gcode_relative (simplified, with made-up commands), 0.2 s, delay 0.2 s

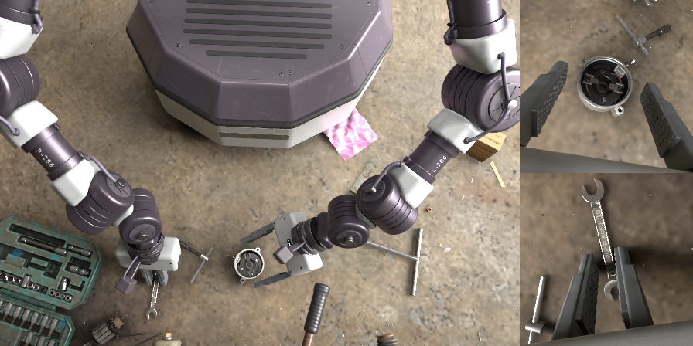R 556 -187 2, 42 -1 -91, -3 -100 -1, 19. L 511 9 42, 27 -72 -64, -94 -35 0, 80. Camera 609 26 943, -30 -1 -95, -5 100 0

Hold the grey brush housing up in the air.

T1 G91 G1 X0.0 Y0.0 Z0.0 A0.0 B0.0 C0.0 S24.2
T2 G91 G1 X0.9 Y-2.6 Z-6.9
